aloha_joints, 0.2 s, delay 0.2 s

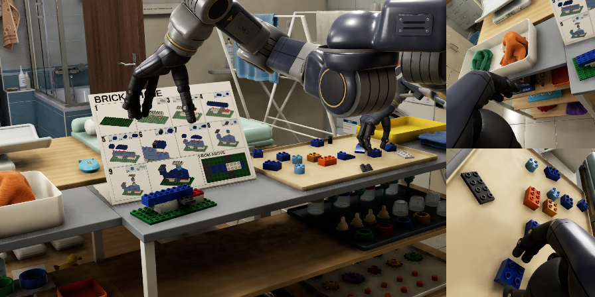R joints 93 65 -66 56 93 -99 -96, 327 -570 38, 1 0 -100, 56 83 0, 39, tips 15 20 124, 24 73 125, 7 74 125, -10 40 66, -21 39 59. L joints -24 101 60 115 -74 -112 -83, 400 332 292, 0 0 -100, -100 0 0, 96, tips 15 12 123, 21 -106 124, 4 -106 125, -13 -107 122, -28 -104 102. Torso joints 579. Base. Camera -277 1101 487, 56 -79 -25, -82 -57 -3
[-0.425, 1.763, 1.042, 2.004, -1.297, -1.953, -1.446, 1.00, 0.015, 0.012, 0.123, 0.021, -0.106, 0.124, 0.004, -0.106, 0.125, -0.013, -0.107, 0.122, -0.028, -0.104, 0.102, 1.631, 1.132, -1.153, 0.984, 1.625, -1.723, -1.668, 0.40, 0.015, 0.020, 0.124, 0.024, 0.073, 0.125, 0.007, 0.074, 0.125, -0.010, 0.040, 0.066, -0.021, 0.039, 0.059, 0.579, 0.000, 0.000, 0.000]

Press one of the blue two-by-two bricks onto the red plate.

[-0.425, 1.763, 1.043, 2.005, -1.297, -1.953, -1.446, 1.00, 0.015, 0.012, 0.123, 0.021, -0.106, 0.124, 0.004, -0.106, 0.125, -0.013, -0.107, 0.122, -0.028, -0.104, 0.102, 1.627, 1.112, -1.158, 0.968, 1.609, -1.708, -1.690, 0.40, 0.015, 0.020, 0.124, 0.024, 0.073, 0.125, 0.006, 0.073, 0.125, -0.010, 0.040, 0.065, -0.021, 0.039, 0.059, 0.579, 0.000, 0.000, 0.000]
